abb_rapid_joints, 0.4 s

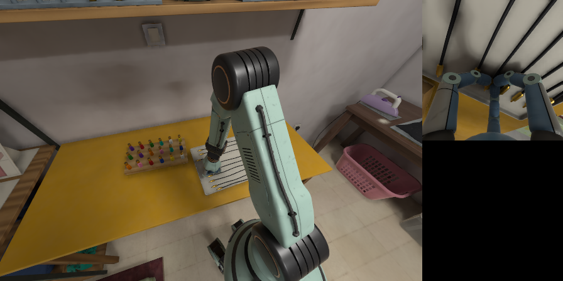R joints 10 30 130 -131 -10 -45, 364 -43 5, 11 9 -99, -97 23 -9, 5, tips 0 -11 131, 8 6 131, -5 8 131. Torso joints 266. Base. Head -34 49. Camera 38 166 713, 55 -37 -75, -56 -83 0
MoveAbsJ [9.9,29.6,130.0,-130.9,-9.8,-45.1], vmax, fine, tool0;
g_MoveTo 4.5;
Set_thumb [0.0,-11.4,131.3];
Set_index [8.1,6.0,131.3];
Set_middle [-5.4,7.6,131.4];
Set_torso [266.2];
Set_base [0.0,0.0,0.0];
Set_head [-34.1,48.8];

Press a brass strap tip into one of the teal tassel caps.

MoveAbsJ [3.8,20.5,134.4,-143.9,-6.4,-34.8], vmax, fine, tool0;
g_MoveTo 0.0;
Set_thumb [0.0,-2.4,126.4];
Set_index [-1.9,-1.1,123.4];
Set_middle [3.6,-1.4,123.4];
Set_head [-34.0,48.8];
